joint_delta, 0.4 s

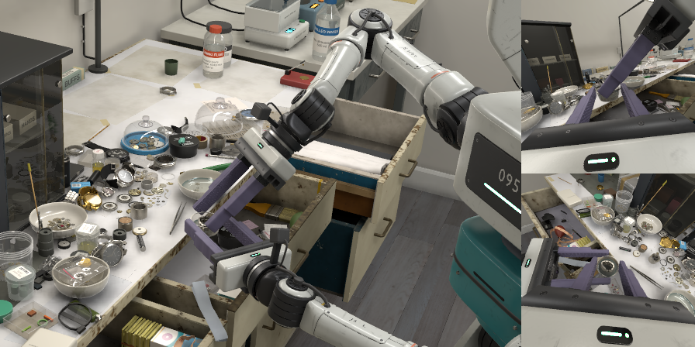R joints -24 102 19 134 -127 51 65, 492 -335 81, 71 2 -71, 2 -100 0, 52. L joints 43 -11 -56 62 -72 26 -77, 493 -328 67, 18 -98 0, -98 -18 0, 60. Torso joints 262. Camera 967 892 850, -37 -81 -46, -92 38 8

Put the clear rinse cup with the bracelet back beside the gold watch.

R523471484469519499447498 L506603459622473482603500
